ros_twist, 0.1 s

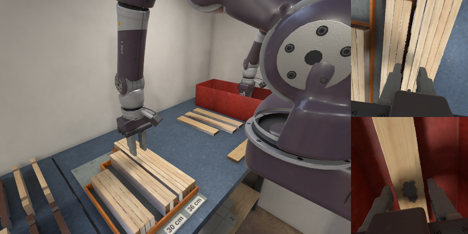R 429 -507 63, 0 0 -100, -1 -100 0, 60. L 461 198 105, 1 0 -100, 0 -100 0, 28. Base. Camera 31 448 456, 64 -63 -44, -71 -71 -2

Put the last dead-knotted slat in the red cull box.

right_twist: {linear: {x: 0.001, y: -0.007, z: 0.008}, angular: {x: 0.00, y: 0.00, z: 0.00}}
right_gripper: {position: 0.060}
left_twist: {linear: {x: 0.000, y: 0.000, z: 0.000}, angular: {x: 0.00, y: 0.00, z: 0.00}}
left_gripper: {position: 0.028}
cmd_vel: {linear: {x: 0.000, y: 0.000}, angular: {z: 0.00}}
